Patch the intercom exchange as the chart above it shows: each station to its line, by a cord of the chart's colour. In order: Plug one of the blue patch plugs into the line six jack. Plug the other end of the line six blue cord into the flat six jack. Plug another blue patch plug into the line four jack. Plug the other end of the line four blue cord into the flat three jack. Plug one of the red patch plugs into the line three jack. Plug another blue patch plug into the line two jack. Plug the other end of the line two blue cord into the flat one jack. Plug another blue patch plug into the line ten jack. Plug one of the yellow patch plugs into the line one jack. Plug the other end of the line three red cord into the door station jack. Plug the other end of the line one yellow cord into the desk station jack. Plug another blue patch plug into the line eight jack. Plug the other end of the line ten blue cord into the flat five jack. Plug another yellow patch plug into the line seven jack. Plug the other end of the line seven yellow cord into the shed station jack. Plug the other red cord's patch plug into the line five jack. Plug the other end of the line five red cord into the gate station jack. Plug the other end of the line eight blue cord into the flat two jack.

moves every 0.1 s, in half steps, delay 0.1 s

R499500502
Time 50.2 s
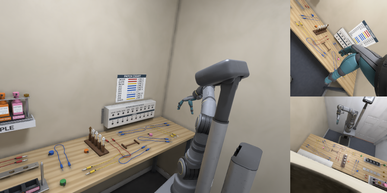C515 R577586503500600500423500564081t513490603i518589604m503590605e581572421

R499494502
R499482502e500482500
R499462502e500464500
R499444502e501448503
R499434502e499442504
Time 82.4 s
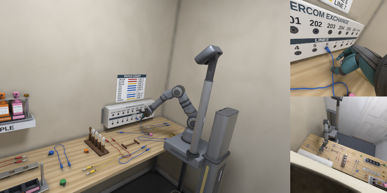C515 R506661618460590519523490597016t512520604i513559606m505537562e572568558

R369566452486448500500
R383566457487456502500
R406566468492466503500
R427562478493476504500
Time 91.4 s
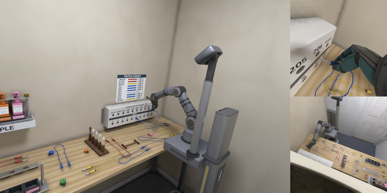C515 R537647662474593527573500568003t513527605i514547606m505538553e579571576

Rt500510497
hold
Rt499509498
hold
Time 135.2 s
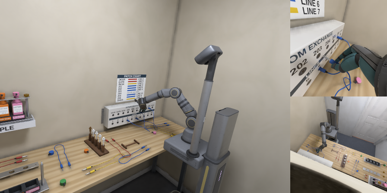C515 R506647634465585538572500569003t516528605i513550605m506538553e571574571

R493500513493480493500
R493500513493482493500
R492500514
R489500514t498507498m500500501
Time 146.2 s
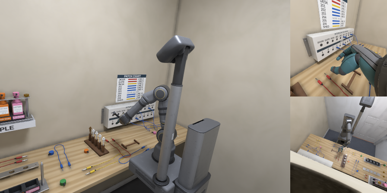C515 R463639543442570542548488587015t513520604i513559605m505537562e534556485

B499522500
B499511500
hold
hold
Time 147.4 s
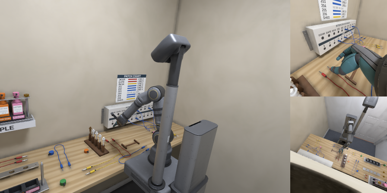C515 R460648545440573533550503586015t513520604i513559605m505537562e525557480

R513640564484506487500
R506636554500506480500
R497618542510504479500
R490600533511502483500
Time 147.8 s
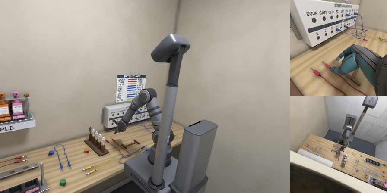C515 R462669555445579528553507584015t513520604i513559605m505537562e513565492

R487574524
R487554518
R492532511
R496516507501500499500
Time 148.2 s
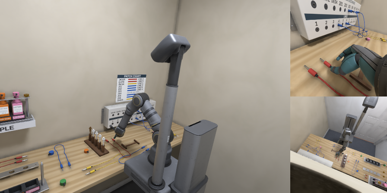C515 R460681559450581531554501584015t513520604i513559605m505537562e504575499

hold
hold
hold
R492508511
R482518521
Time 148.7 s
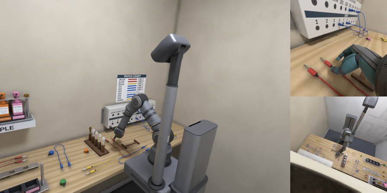C515 R460682559451581532554500584015t513520604i513559605m505537562e502577500

R473532530
R470540533
R475540528
R480536523
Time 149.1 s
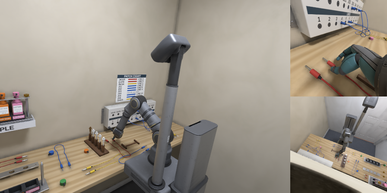C515 R457686563451581532554500584015t513520604i513559605m505537562e500582502

R487528516
R493522510
hold
hold
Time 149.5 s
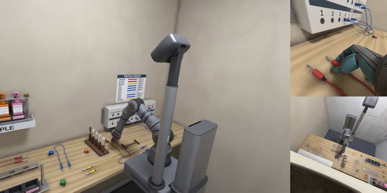C515 R454691566451581532554500584015t513520604i513559605m505537562e497587504

R500504500
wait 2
Rt499504500i500496500
hold
Rt499504500
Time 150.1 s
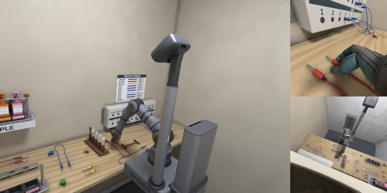C515 R454692566451581532554500584014t514521604i513558605m505537562e497588505

Rt499505500i500496500
hold
Rt499505500i500496500
Rt498505500i500496500
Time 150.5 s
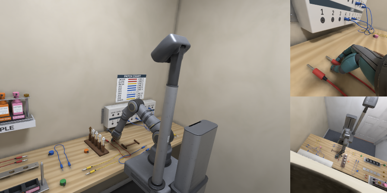C515 R454692566450581532554500584009t514524605i513554605m505537562e497588505

Rt498506500i500496500
Rt498506499i500495500
Rt498503499i500498500
Rt499508497i501493497m500500499
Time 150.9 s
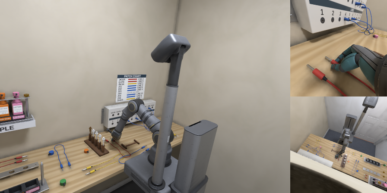C515 R454691566451581532554500584004t514527605i513551606m505537562e497588505

Rt500514495i502487495m500500497
Rt501517493i503484493
Ri503485494m500500497
Rm500500497
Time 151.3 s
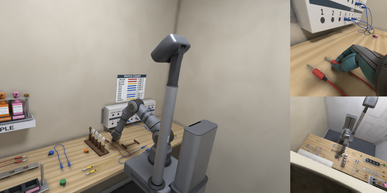C515 R454692566451581532554500584002t514529604i513550605m505537560e497588505

Rt500516494
Rt500515495m500500497
hold
hold
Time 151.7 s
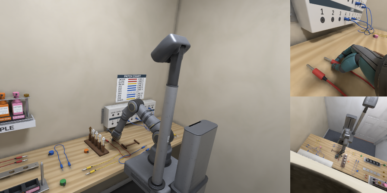C515 R454692566451581532554500584002t515529604i514550605m505537556e497588505

R500482500m500500498
R500460500
R500426500500502500500t501513496i501487495m500500498
R504398499500504500500t501508498i500492497m500501498
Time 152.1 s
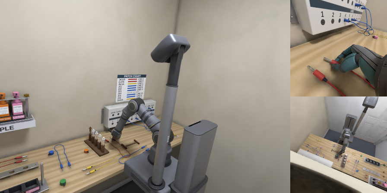C515 R454689566451581532554500584002t513529604i514550605m506537554e497587504

R506372497499506499500t502507498i500493498m500501499
R507354496499508499500
R511346497497510497500t502508498
R520344500497512497500t501510497i501490497
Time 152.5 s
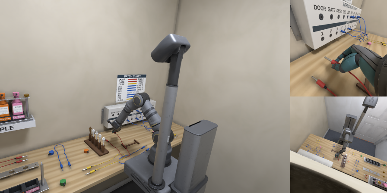C515 R454669566452581533557500582003t514528604i513550605m506538553e504575499

R545360514497514497500t501512496i502489496
R574382531497514497500t501513496i502487495
R603422552497514497500t501514495i502486494
R618460569497514497500t501516494i503485494
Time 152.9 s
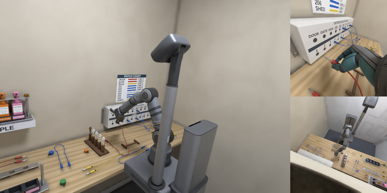C515 R462648568456582535562500578003t514529604i513550605m506538553e516564493

R618504583497514497500t501514495i502487495
R607538594497514497500t500509498i501492498
R575572600497514497500t501507498i501494498
R544594603499514496500i501493498
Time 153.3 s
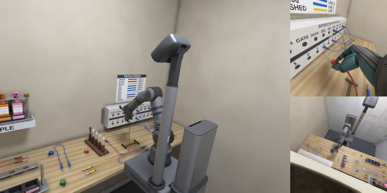C515 R479648580459584537568500573003t514529605i513551605m506538553e522562494

R509598602499512496500i501492497
R482590595t500509497i501490497
R465570584t500511496i502489496
R456552570500504500500t500513496i502487496
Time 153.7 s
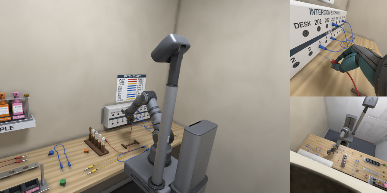C515 R481663596463585538572500569003t515529604i513550605m506538553e515572507

R459532553t501514495i503486494
R468520538t501516495i503484494
R480510523
Rt501516494
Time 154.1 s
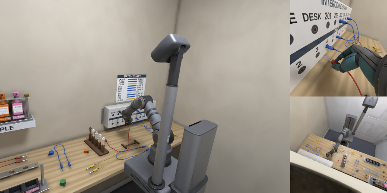C515 R476668604464585539573500568002t515529605i514550605m506538553e511583514

Rt500511496i501489496
R499500501t500506498i500493498
hold
hold
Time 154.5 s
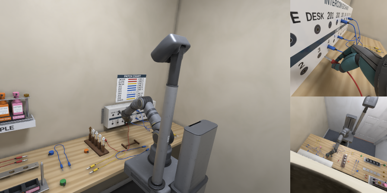C515 R475669605464585539573500568003t515529605i513550605m506538553e511584515

hold
R497498506499492499500
R493496510496484496500
R492494514493478493500
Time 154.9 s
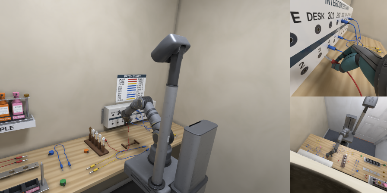C515 R474669605463585538572500569003t515529605i513551605m506538553e511584516

R492494517493476493500
R492496514494482494500
R492498514
R492500511
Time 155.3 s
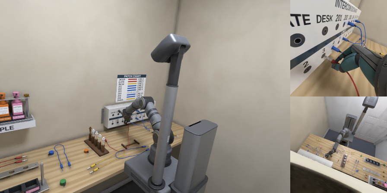C515 R473668607463587531564500577003t515529605i513551605m506538553e513585518

R492500511
hold
R496498504
hold
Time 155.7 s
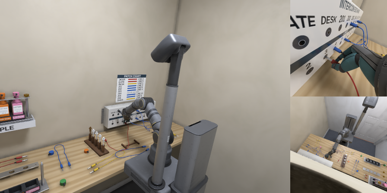C515 R472668609463588530563500578003t515529605i513551605m506538553e514587519

hold
hold
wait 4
R499500501
R497500503
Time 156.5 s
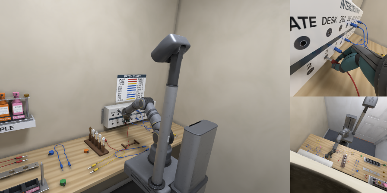C515 R471668609463588530563500578003t515529604i513551605m506538553e513587519

R494500506
R493500507
R493500507
R493498507
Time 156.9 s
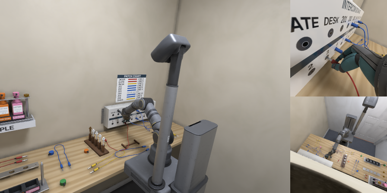C515 R471668610463588530563500578003t515529604i513551605m506538553e513588519

R494498506
R493498507
R493500507t500508498i502490497
R493500507t501510497i502488496
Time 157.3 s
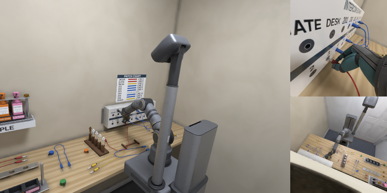C515 R470668610463588530563500578003t514529604i513551605m506538553e513589520

R493500507t501511496i502487495
R493498507t501513496i502486495
Rt502515495i503485494
Ri503484494
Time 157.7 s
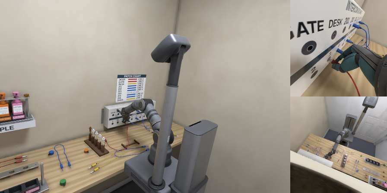C515 R469668611463588530563500577003t514529604i513550605m506538553e513590520

hold
hold
R500500500
hold
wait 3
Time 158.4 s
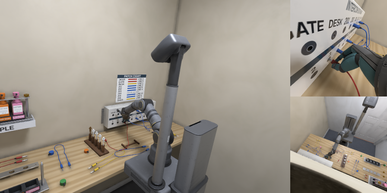C515 R469668611463588530563500577003t515529605i514550605m506538553e513590520

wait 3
Rt501511497i502489496
Rt500503499i500497499
R496498501t500499500i500501500
Rt500499500i500501500
Rt500498500i500501500
R499500501t500497500i500502500
Rt500494500i500506500m500500502
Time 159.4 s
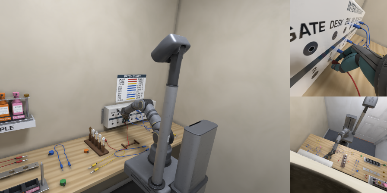C515 R469668612463588530563500578006t514527605i514552606m506538553e513590521

Rt499494500i499507500m500499505
Ri499504500m500498506
Rm500499506
Rt499499500m500500505
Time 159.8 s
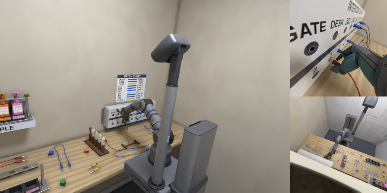C515 R469668612463588530563500578014t514521605i513559606m506537557e513590521

Rm500500502
R503500497501502501500m500500502
R511502489509508508500
R521504476516516515500
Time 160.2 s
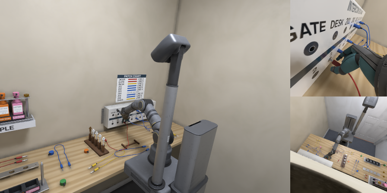C515 R469668612462588530563500577015t513520605i513559606m506536561e513590521

R528506469521520521500
R528508469521522524500
R520506477516516518500
R511502489
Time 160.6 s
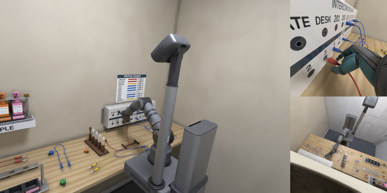C515 R472669608458581542570499572015t513520605i513559606m506536562e509586516

hold
hold
hold
hold
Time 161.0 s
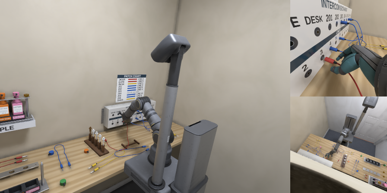C515 R473669607456577547573500569015t513520605i513559606m506536562e508585514

Rt500504500i500495500
Rt500506500i500493500
Rt500506500i501493500
Rt500505500i501493500
Rt500505500i501493500
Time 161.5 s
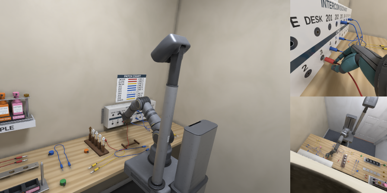C515 R473669607456577547573500569006t513525605i513552606m506536562e508585514

Rt500505500i501493500
Rt500505500i501493499
Rt500506500i500497499
R499500501t499502500i500496499
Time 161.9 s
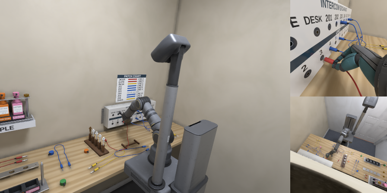C515 R473669607456577547573500569000t513530605i514546606m506536562e508585514

R494500506t500508497i501489496m500500499
R492500511t501514494i503482493m500500497
R486498517t502519492i504477490
R482498521i504479491m500500497
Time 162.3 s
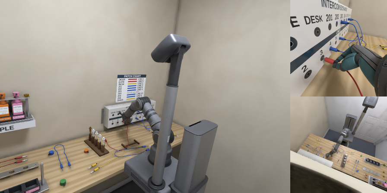C515 R473669607456577547573500568000t512532604i514545606m506536560e508586514

R477496523501500501500m500500497
R477498523
R479498518m500500497
R485498516
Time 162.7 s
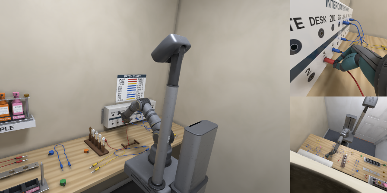C515 R471669610457577547573500568000t511532604i514543606m506536557e508588516

R485496513
Rm500500498
hold
hold
R494496503t504517493m500501499
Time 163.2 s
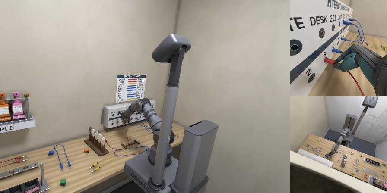C515 R471669610457577547574500568000t510532604i514543605m506537554e508589516

R500496494t504510496i502490496m500500502
R503496492t503497499i500505499m500500505
R504494490t502489500i499515500m500498507
R508488489t501487500i499515499m500500506
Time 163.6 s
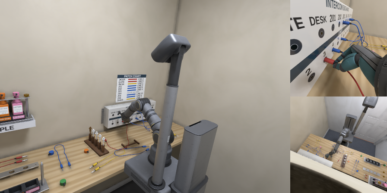C515 R471669610456577547573500568000t512531604i514545606m506537556e508588516

R515484484i499513500
R527478470499504501500t500496500i499505500
R539472455494510503500i500501500
R556472429492524506500i500499500
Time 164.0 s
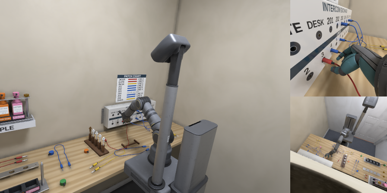C515 R473667607456576547573500568016t513520604i513560605m506536562e508584514

R569474408489538511500
R577482385487554516500i500499500
R581490372486566517500
R579500367486576517500
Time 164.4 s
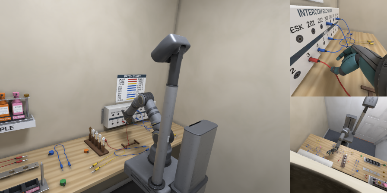C515 R482663595460576551583507555016t513520604i513559605m506536562e512574507

R573508367487580516500
R569514371489582511500
R564518372490582507500
R564520375492584503500
